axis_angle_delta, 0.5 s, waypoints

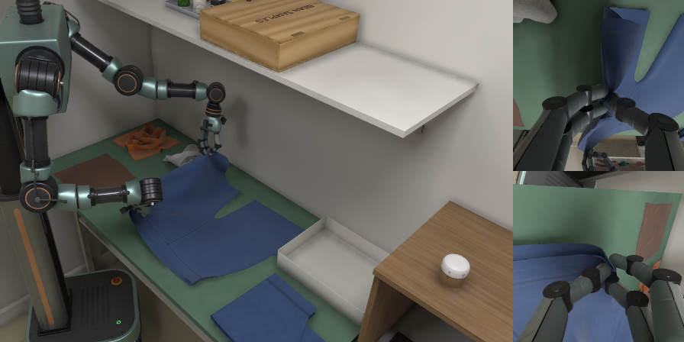R 281 -172 122, -23 61 -76, -42 65 64, 0, tips 0 6 142, 12 20 145, -12 -4 144. L 571 32 193, -20 -20 -96, 59 -80 4, 0, tips 0 16 144, 12 3 144, -12 4 144. Base. Camera 300 -1549 1243, 23 78 -58, 97 -26 4

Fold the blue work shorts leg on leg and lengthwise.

right position: 0.0 0.0 0.0; rotation: 0.68 0.59 0.44 0.2; thumb: 0.0 2.1 -1.6; index: 0.0 -1.8 -0.7; middle: 0.0 -1.8 -1.1
left position: 0.1 -0.2 0.2; rotation: -0.88 -0.32 0.34 0.1; thumb: 0.0 -2.5 -1.4; index: 0.0 1.6 -1.0; middle: 0.0 1.9 -1.1
base: 0.0 -0.1 0.0
